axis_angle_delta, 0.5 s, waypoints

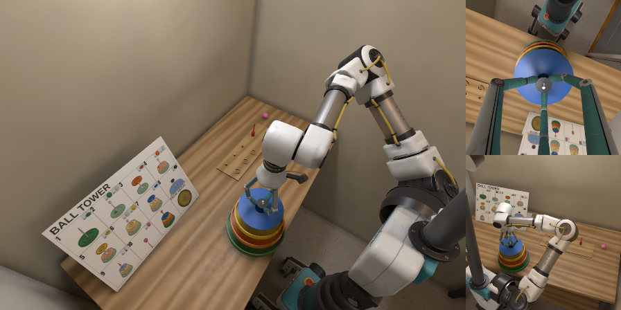R 374 104 191, 0 0 -100, -6 100 0, 29, tips 0 -19 199, 18 9 199, -19 13 199. Base. Camera 191 453 862, 45 -47 -76, -68 -73 5

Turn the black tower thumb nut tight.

position: 0.2 0.1 0.1; rotation: 0.00 -0.01 -1.00 70.0; gripper: 1.4; thumb: 0.0 2.7 -1.0; index: -3.7 -1.6 -1.7; middle: 3.4 -2.8 -1.7
base: 0.0 0.0 0.0
